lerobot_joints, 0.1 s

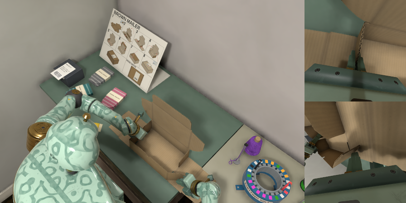R joints 30 52 -40 104 116 -79 49, 406 -184 32, -1 70 -71, 0 -71 -70, 0. L joints 69 37 -91 113 60 -91 108, 485 133 28, 52 -1 -86, -3 -100 -1, 3. Torso joints 381. Base. Camera -30 -419 1258, 45 43 -79, 69 -72 0
{"right_j1.pos": 29.9, "right_j2.pos": 52.0, "right_j3.pos": -40.1, "right_j4.pos": 104.1, "right_j5.pos": 116.2, "right_j6.pos": -78.8, "right_j7.pos": 48.7, "right_grip.pos": 0, "left_j1.pos": 68.8, "left_j2.pos": 37.3, "left_j3.pos": -91.4, "left_j4.pos": 112.6, "left_j5.pos": 59.9, "left_j6.pos": -91.0, "left_j7.pos": 108.3, "left_grip.pos": 3, "t1.pos": 380.7, "forward.pos": 0.0, "left.pos": 0.0, "turn_left.pos": 0.0}

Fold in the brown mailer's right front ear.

{"right_j1.pos": 35.3, "right_j2.pos": 46.5, "right_j3.pos": -42.8, "right_j4.pos": 100.5, "right_j5.pos": 114.0, "right_j6.pos": -80.5, "right_j7.pos": 52.4, "right_grip.pos": 0, "left_j1.pos": 67.9, "left_j2.pos": 37.2, "left_j3.pos": -92.0, "left_j4.pos": 112.3, "left_j5.pos": 57.2, "left_j6.pos": -90.3, "left_j7.pos": 108.4, "left_grip.pos": 0, "t1.pos": 380.3, "forward.pos": 0.0, "left.pos": 0.1, "turn_left.pos": 0.0}
